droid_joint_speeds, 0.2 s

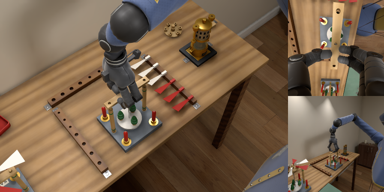R joints 130 12 -108 108 -69 36 15, 632 95 1056, -3 0 -100, -99 16 3, 15, tips 0 -22 159, 15 16 160, -15 15 160. Torso joints 553. Base. Camera 192 506 1972, 35 -42 -84, -76 -64 0

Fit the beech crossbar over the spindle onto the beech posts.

[-0.04, 0.00, -0.01, 0.03, 0.02, -0.06, 0.03, 1.00, 0.000, 0.000, 0.000, 0.000, 0.000, 0.000, 0.000, 0.000, 0.000, 0.000, 0.000, 0.000, 0.00]
